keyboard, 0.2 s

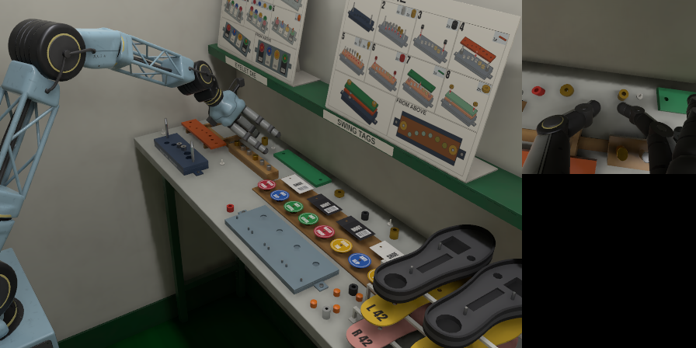R -46 734 1519, 52 77 38, 60 -1 -80, 28, tips 0 -27 176, 30 125 157, 0 24 178, -30 123 159. Base. Camera 783, 0 51 86, 100 1 0

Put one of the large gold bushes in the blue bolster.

> d22 f1 s3 e7
